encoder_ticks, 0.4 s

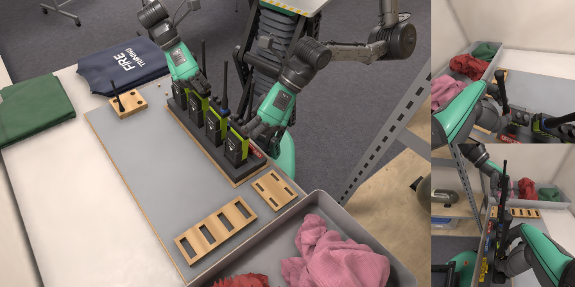R joints 48 34 -63 93 83 -67 1, 392 -5 230, -47 12 -87, 54 82 -18, 25, tips 15 27 124, 24 67 125, 7 66 125, -10 40 66, -21 39 59. L joints -1 32 -8 119 30 -72 54, 443 194 231, 3 -48 -88, -93 -34 16, 24, tips 15 -27 124, 24 -66 125, 7 -66 126, -10 -40 66, -21 -39 59. Torso joints 454. Base. Camera 888 441 786, -48 -39 -79, -63 78 0
2593,2431,1330,3110,2990,1288,2058,25,15,27,124,24,67,125,7,66,125,-10,40,66,-21,39,59,2038,2409,1952,3397,2388,1231,2661,24,15,-27,124,24,-66,125,7,-66,126,-10,-40,66,-21,-39,59,454,0,0,2048

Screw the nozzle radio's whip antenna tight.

2722,2197,1269,2776,3112,984,1505,13,15,32,124,24,60,125,7,59,125,-10,40,66,-21,39,59,2023,2235,1883,3447,1967,1056,3044,14,15,-28,124,24,-57,125,7,-56,126,-10,-40,66,-21,-38,58,454,0,0,2048
